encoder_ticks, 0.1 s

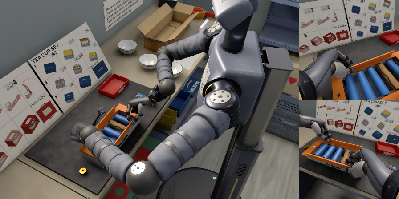R joints 49 23 -88 128 5 -95 123, 400 39 91, 16 48 -86, 95 -33 0, 0, tips 15 40 123, 24 53 124, 6 53 124, -10 40 63, -21 40 56. L joints 74 53 -95 96 90 -27 27, 561 146 90, -16 -47 -87, -94 33 0, 0, tips 15 -38 124, 24 -50 125, 6 -51 125, -10 -40 60, -21 -40 55. Torso joints 760. Base. Camera 206 921 1055, 10 -73 -68, -99 -17 3
2606,2311,1045,3506,2102,973,3451,0,15,40,123,24,53,124,6,53,124,-10,40,63,-21,40,56,2885,2655,963,3137,3076,1736,2355,0,15,-38,124,24,-50,125,6,-51,125,-10,-40,60,-21,-40,55,760,0,0,2048

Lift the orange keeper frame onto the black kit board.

2622,2311,1062,3531,2125,947,3446,0,19,71,107,20,37,118,5,39,116,-10,40,60,-21,39,55,2918,2663,952,3159,3074,1722,2379,0,19,-69,108,19,-33,117,4,-35,115,-10,-40,58,-21,-40,53,761,0,0,2048
